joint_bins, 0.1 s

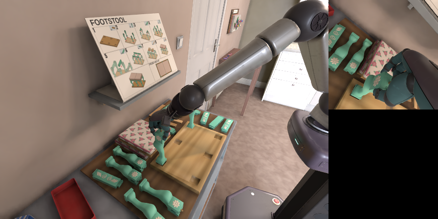R joints -21 46 8 80 -55 36 78, 656 224 211, 0 -3 -100, 98 -21 1, 19, tips 15 23 125, 16 69 125, 6 45 63, -10 43 56, -22 41 51. Torso joints 742. Base. Camera 467 677 659, 29 -78 -55, -93 -36 1

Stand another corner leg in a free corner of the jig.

127 129 127 129 127 126 130 10 128 128 128 128 128 128 128 128 128 128 128 128 128 128 128 128 128 128 128
